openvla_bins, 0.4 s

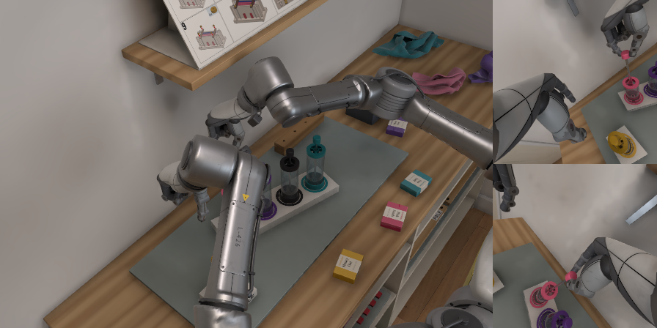R -47 -36 1145, 6 73 68, -94 -19 29, 6, tips 16 35 134, 17 65 135, 7 49 68, -11 46 60. L -117 84 991, 6 72 69, 71 46 -53, 41, tips 12 -12 134, 16 -90 136, 7 -47 80, -11 -43 71. Base. Camera 1084, -6 -72 -69

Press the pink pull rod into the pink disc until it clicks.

131 161 160 128 128 128 0 128 128 128 128 128 128 128 128 128 128 128 128 128 128 128 128 128 128 100 128 128 128 128 128 128 128 128 128 128 128 128 128 128 128
